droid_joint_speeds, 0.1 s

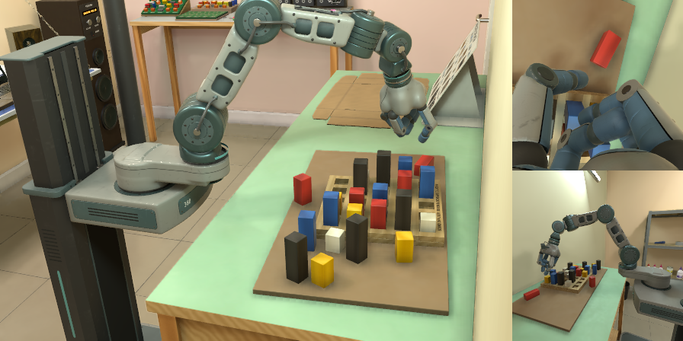R joints -1 -16 25 87 -26 49 64, 658 243 994, 17 35 -92, 90 -43 0, 38, tips 0 -29 158, -16 0 128, 0 29 158, 22 0 96. Torso joints 574. Base. Camera 803 -1114 1536, -34 84 -42, 94 35 -7

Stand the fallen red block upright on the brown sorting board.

[-0.19, 0.13, 0.75, -0.84, -0.37, 0.19, -0.21, 0.76, 0.000, 0.000, 0.000, 0.000, 0.000, 0.000, 0.000, 0.000, 0.000, 0.000, 0.000, 0.000, 0.000, 0.000, 0.000, 0.00]
